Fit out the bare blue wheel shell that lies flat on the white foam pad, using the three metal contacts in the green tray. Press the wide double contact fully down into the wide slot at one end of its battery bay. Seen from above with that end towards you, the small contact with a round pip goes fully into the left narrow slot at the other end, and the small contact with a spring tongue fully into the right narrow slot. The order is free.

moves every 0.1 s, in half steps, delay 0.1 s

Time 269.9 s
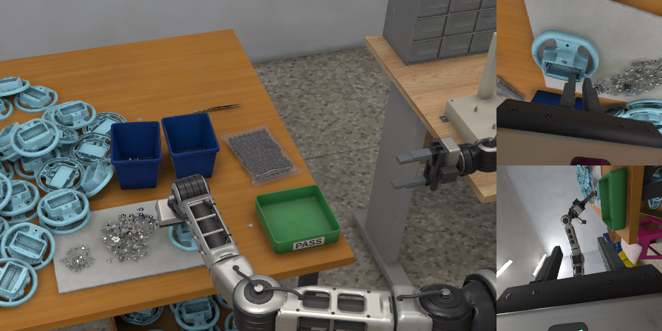C542 R586787574404500471500600500060e705780563 L472811557486587548404500472013e511766466

L500500500500498500487
hold
L500500500500500500500
hold
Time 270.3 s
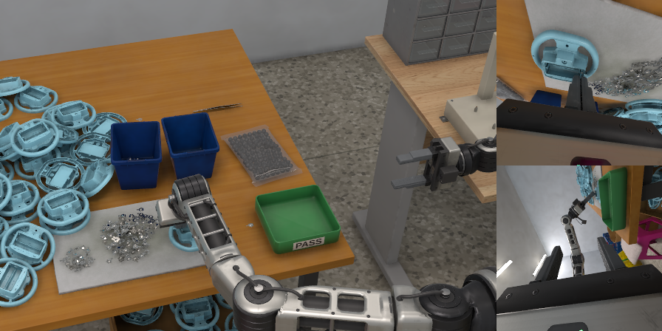C542 R586787574404500471500600500060e705780563 L472811557486587548404500471001e511766466

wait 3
L500498500
L500496500
L500494500
hold
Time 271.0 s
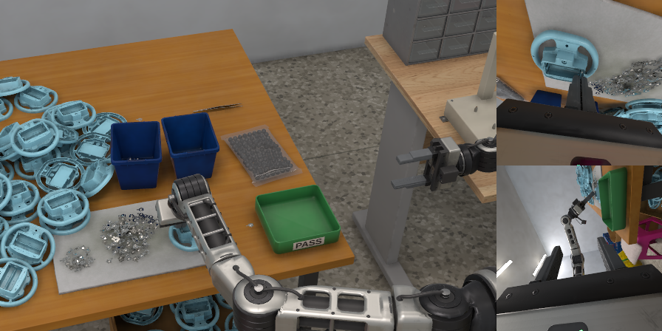C542 R586787574404500471500600500060e705780563 L472811557486587548404500472001e511765466

hold
hold
L501502502498500513500
L501504502494500524500
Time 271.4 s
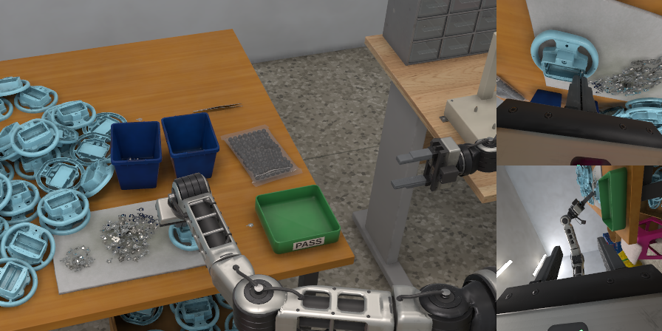C542 R586787574404500471500600500060e705780563 L472810557485587547404499472001e511765466

L504502502492500528500
L503502500493500525500
L500502500498500504500
L497502500504500483500
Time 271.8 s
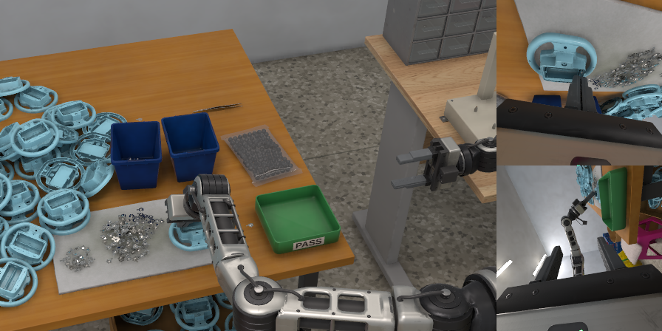C542 R586787574404500471500600500060e705780563 L473811557471585544406482472001e511765465

L497500500509500471500
L497498500509500471500
L499500498502500493500
L503500500493500519500
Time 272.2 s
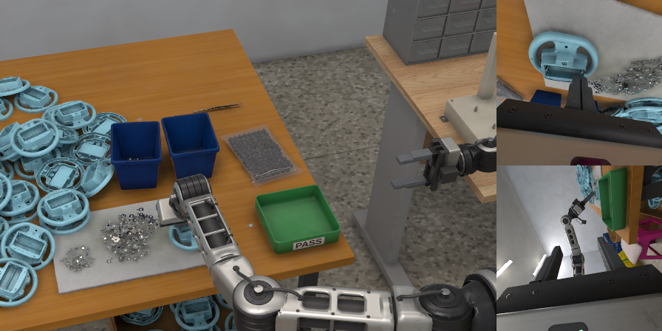C542 R586787574404500471500600500060e705780563 L472811557484587547404498471001e511766466

L506500500491500532500
L503500500494500527500
L500502500498500504500
L497502500504500483500
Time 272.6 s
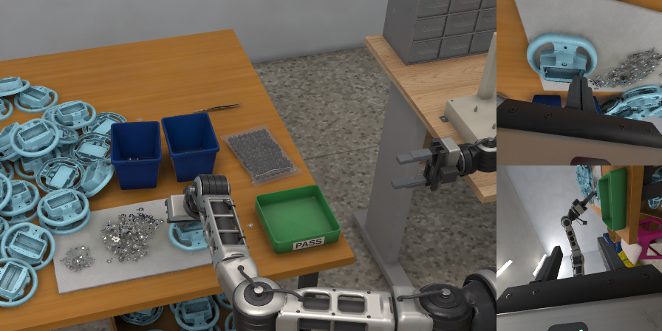C542 R586787574404500471500600500060e705780563 L473811557470585544406481472001e511765465

L497500500509500471500e500494503
L497498500509500468500
L497498500
L500500500500502497500
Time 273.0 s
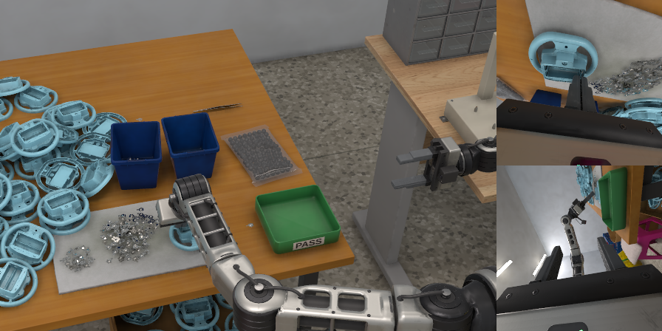C542 R586787574404500471500600500060e705780563 L472811557487587548404501471001e511765466

hold
L500500500500500503500
hold
hold
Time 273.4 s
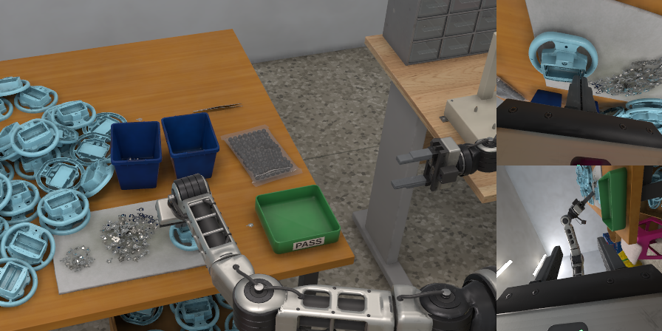C542 R586787574404500471500600500060e705780563 L472811557486587548404500472001e511765466

hold
L500502500498500504500
L500504500498500510500
L500508500500500506500
L499510498500500497500
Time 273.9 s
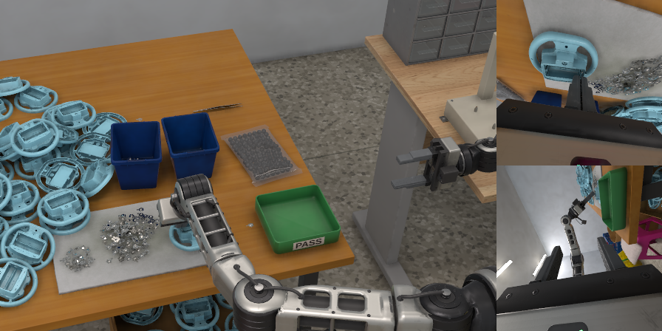C542 R586787574404500471500600500060e705780563 L472811557483586547404496472001e511765466

L499514498499500493500
L499516498500500494500
hold
hold
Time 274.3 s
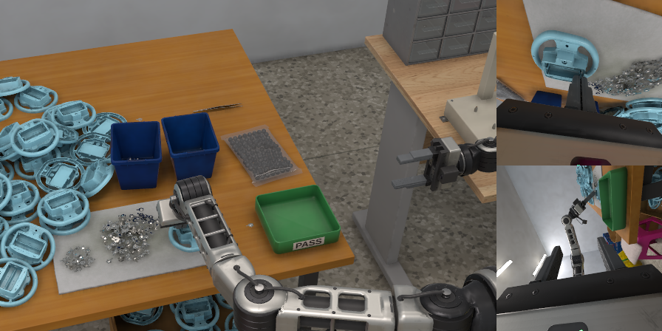C542 R586786574404500471500600500060e705780563 L472811557485586548404499472001e511765466

L500514497497500497500
L502514499495500504500
L502516499492500518500
L504516499488500526500
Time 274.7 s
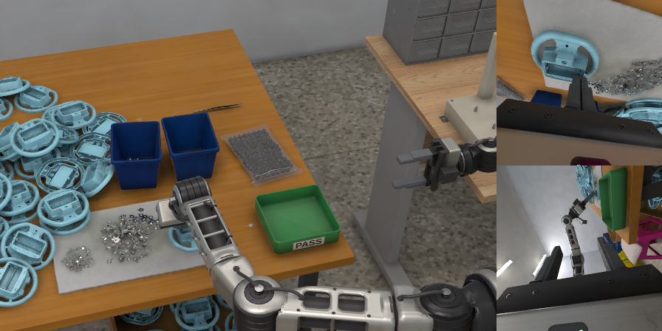C542 R586787574404500471500600500060e705780563 L472811557482586548404496472001e511765465

L504516499490500522500
L504516499495500507500
L500514497502500485500
L497514497506500468500
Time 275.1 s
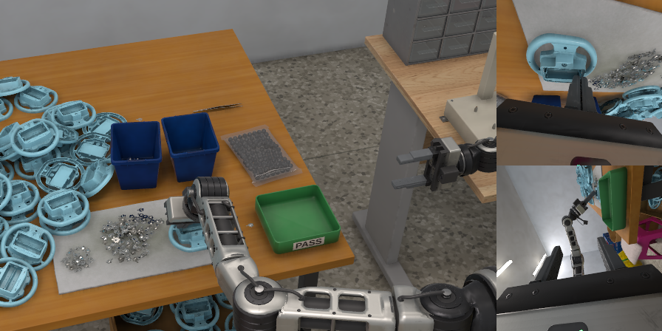C542 R586786574404500471500600500060e705780563 L473811558471585545406483472001e511765465

L496514495507502462500
L497514497505502475500
L500514497497500500500
L502514499490498519500
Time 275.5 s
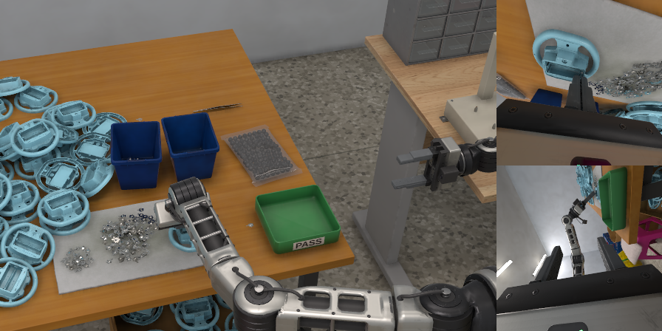C542 R586786574404500471500600500060e705780563 L472811557490586551404505472001e511766466

L504514499488500526500
L504516499488500526500
L504516499490500519500
L502516499494500505500
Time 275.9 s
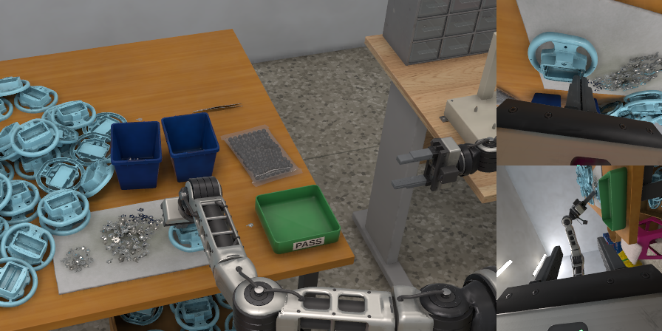C542 R586786574404500471500600500060e705780563 L472811557474585546405486471001e511765465

L500514497501502483500
L497514497506502468500
L496514495508500464500
L497514497505500475500
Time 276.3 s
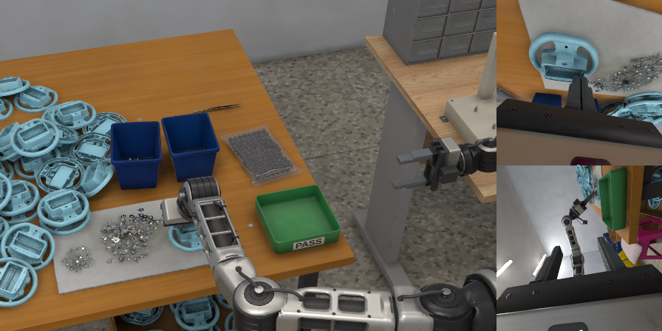C542 R586786574404500471500600500060e705780563 L472811557483586549404497472001e511766465

L499514498498500494500
L500514497494500508500
hold
hold
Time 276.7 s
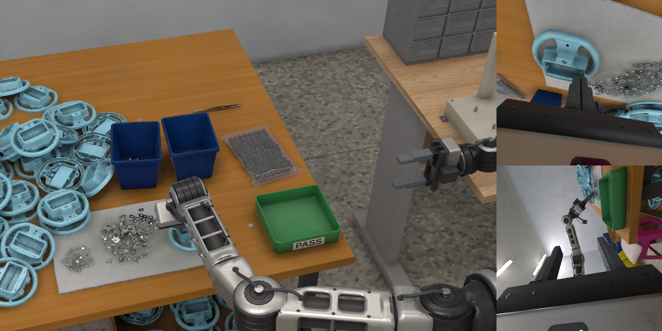C542 R586786574404500471500600500060e705780563 L472811557487586549404501472001e511766466

hold
hold
hold
hold
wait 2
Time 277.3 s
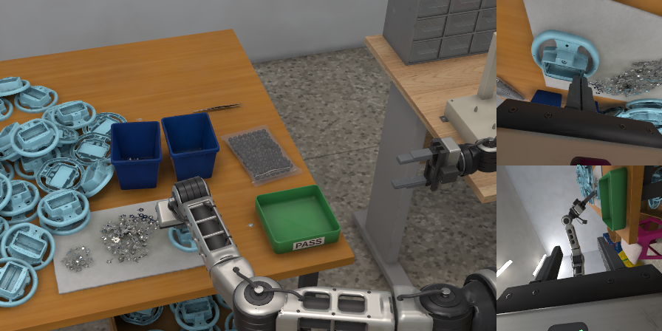C542 R586786574404500471500600500060e705780563 L472811557486586549404500472001e511766466

L500506500
L500500500497500500512
hold
L500500500
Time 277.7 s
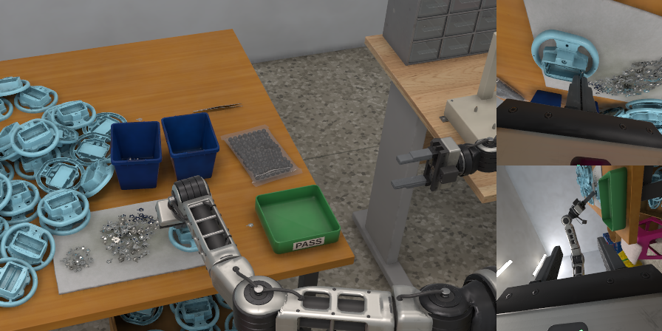C542 R586787574404500471500600500060e705780563 L472811557486586548404500472006e511766466

hold
L500498500
L500498500496500498500
L502496499490500498500
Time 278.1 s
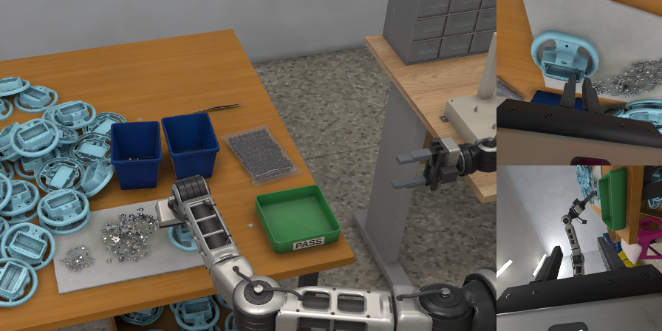C542 R586786574404500471500600500060e705780563 L472811557486587548404500472013e511766466

L500500497482500495500e503488534
L502504496472500492500
L502504496468500491500
L502504496465500491500
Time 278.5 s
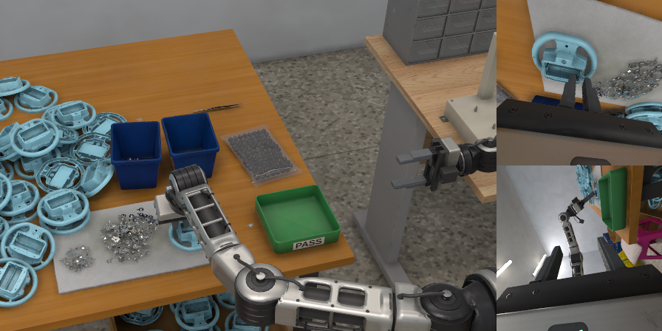C542 R586787574404500471500600500060e705780563 L472811557490594534404500472013e513763477

L500504494465500491500
L502504496469500492500
L502502496482500495500
hold
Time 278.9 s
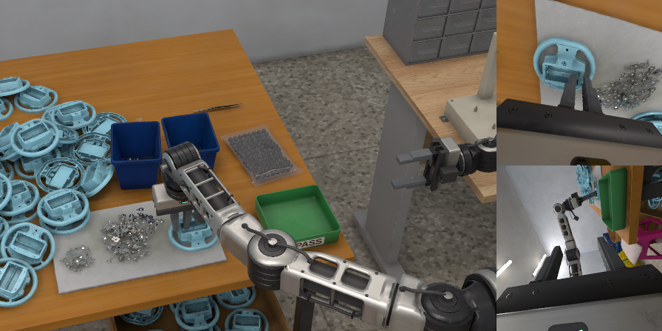C542 R586787574404500471500600500060e705780563 L473812556496599513404500472013e518762491

L499500498498498501500
hold
L500500500500500500500
L500500500500500500487
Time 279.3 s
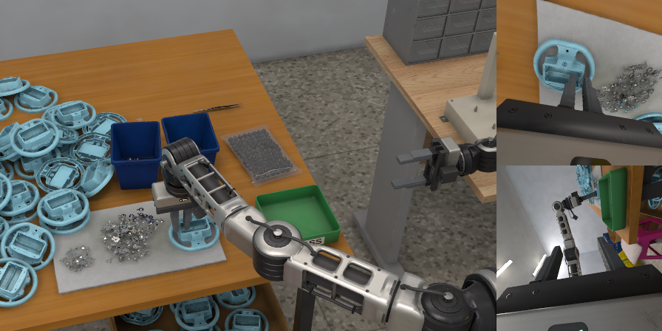C542 R586787574404500471500600500060e705780563 L473812556497599510404500471013e519761494

hold
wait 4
L500504500
L502506499
L502510499
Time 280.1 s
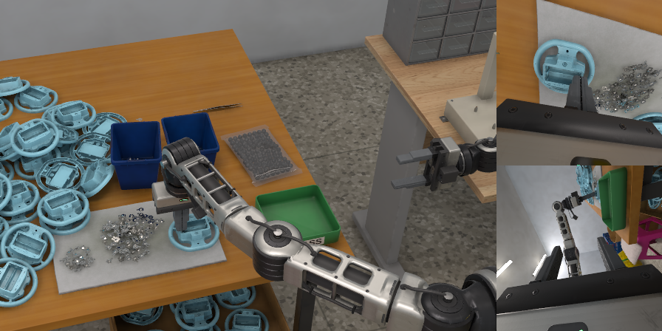C542 R586787574404500471500600500060e705780563 L473812556497599510404500471001e519761494

L499510498
L499510498
hold
hold
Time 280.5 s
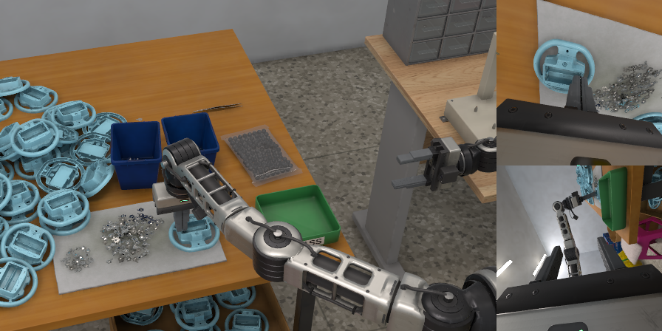C542 R586786574404500471500600500060e705780563 L473812555497599510404500472001e519761493

hold
hold
hold
hold
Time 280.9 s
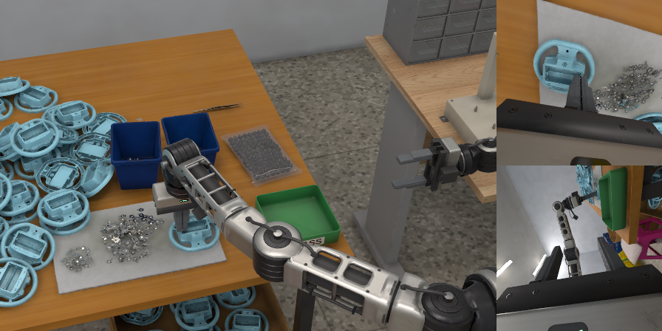C542 R586787574404500471500600500060e705780563 L473812555497599510404500472001e519761493

hold
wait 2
L499510498507500502500
L499510498514500504500
L499508498517500504500
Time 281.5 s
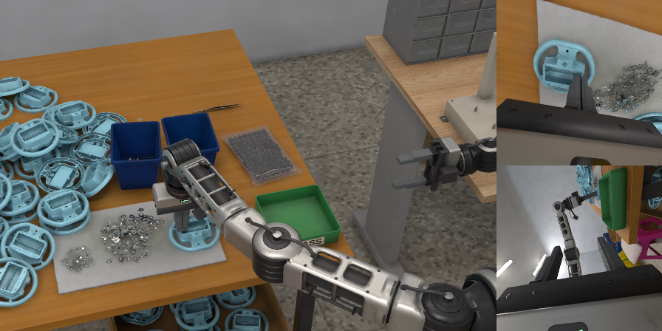C542 R586786574404500471500600500060e705780563 L473812555496599514404500472001e517762488

L499508498517500504500
L499508498517500504500
L499508498517500504500
L499508498515500505500
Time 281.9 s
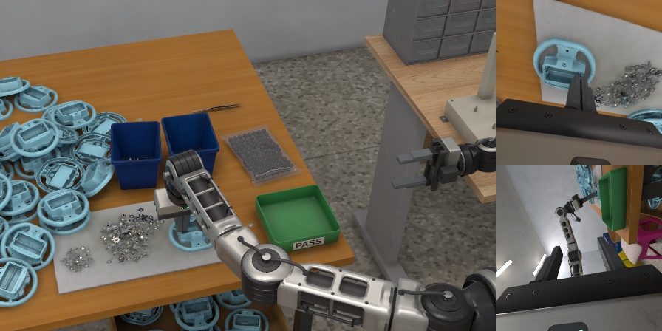C542 R586786574404500471500600500060e705780563 L473812555492596526404500472001e513764478

L499508498515500505500
L499508498510500502500
hold
hold
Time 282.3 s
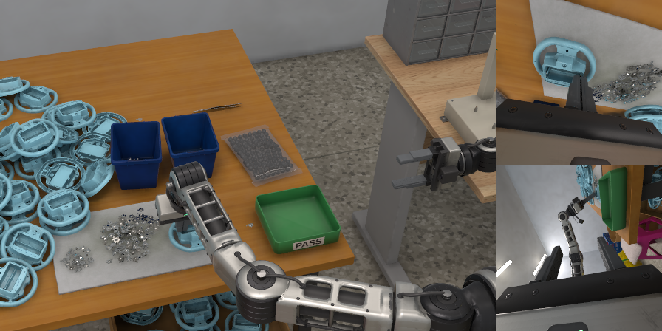C542 R586786574404500471500600500060e705780563 L473812555490593534404500472001e512765473

hold
hold
hold
hold
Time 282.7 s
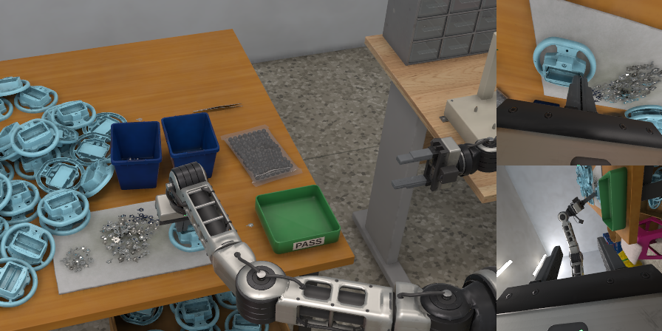C542 R586786574404500471500600500060e705780563 L473812555490593534404500472001e512765473

hold
L499506498497500500500
L499504498493500498500
L499502498493500498500
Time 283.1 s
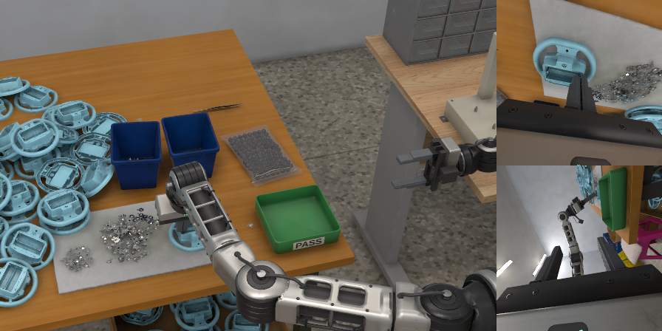C542 R586787574404500471500600500060e705780563 L473812555490594533404500472001e512765473

L499500498493500498512
hold
hold
hold
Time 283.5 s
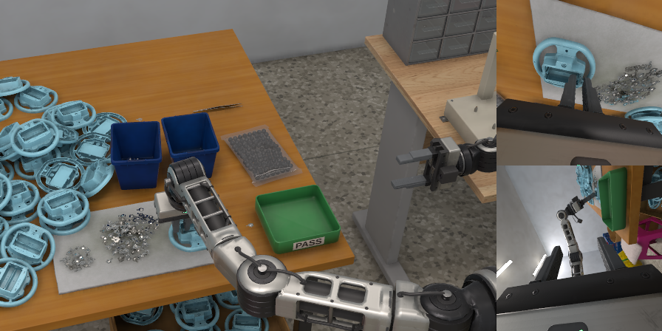C542 R586787574404500471500600500060e705780563 L473812555491595530404500472013e513764476

hold
L501496502503500500500
L500492503508500503500
L500492503515500505500
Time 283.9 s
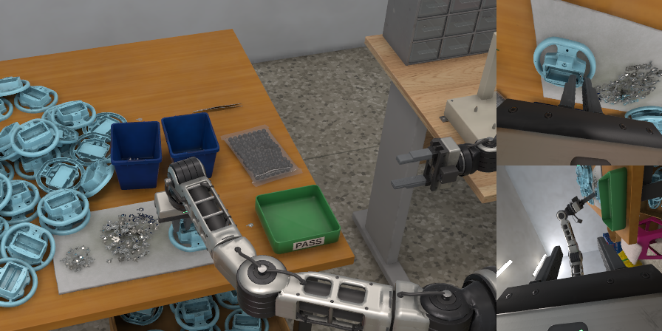C542 R586787574404500471500600500060e705780563 L473811556490594532404500472013e512764475

L500492503520500504500
L500494503522500504500
L500494506521500506500
L500496503514500504500
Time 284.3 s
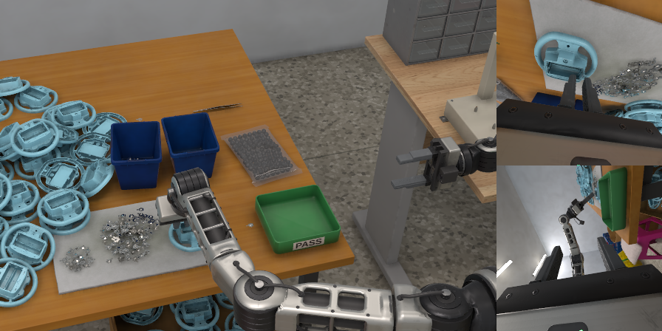C542 R586787574404500471500600500060e705780563 L473810556487589544404500472013e511765468

hold
hold
L500500500500500500487
hold
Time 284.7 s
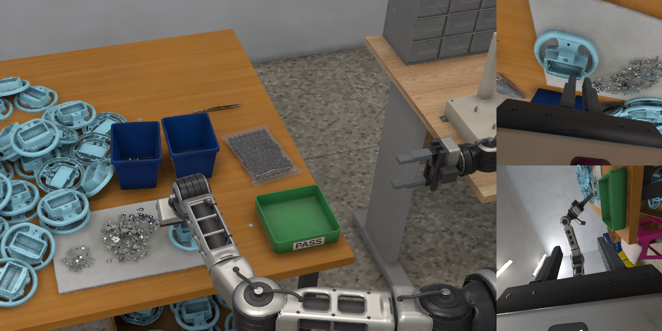C542 R586787574404500471500600500060e705780563 L473809556486586548404500472012e511765465

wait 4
L501502502
L501504502
L500506500
L500508500
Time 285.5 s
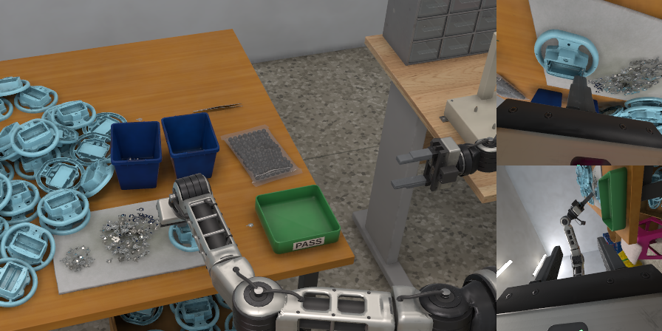C542 R586787574404500471500600500060e705780563 L473810557486586548404500471000e511765465

L500506500
L500508500
L500510500
L500500500
